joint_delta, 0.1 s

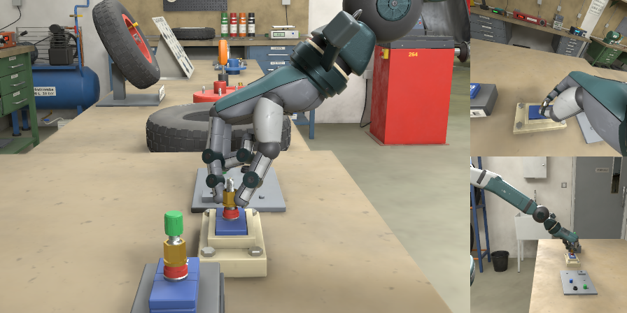R joints 18 13 111 12 38, 618 -148 64, 32 29 -90, 67 -74 0, 1, tips 15 36 124, 16 59 125, 7 45 63. Torso joints 486. Camera 787 335 240, -32 -91 -26, -94 34 -1

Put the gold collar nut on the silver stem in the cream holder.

R500506485519475499t500499500i500501500m500500500
